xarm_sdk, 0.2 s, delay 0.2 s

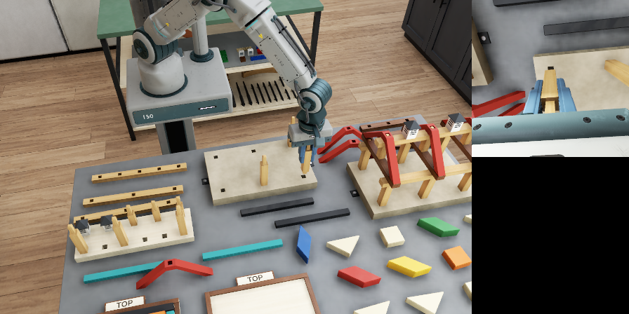R 475 381 967, 0 0 -100, 0 -100 0, 19. Base. Camera 1224 60 1816, -68 10 -73, 19 98 -4
arm.set_servo_cartesian([474.5, 381.1, 966.8, -179.8, -0.2, -0.3])
arm.set_gripper_position(148)
base.move(0.0, 0.0, 0.0)

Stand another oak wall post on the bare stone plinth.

arm.set_servo_cartesian([474.4, 380.2, 929.9, -179.8, -0.3, -0.3])
arm.set_gripper_position(2)
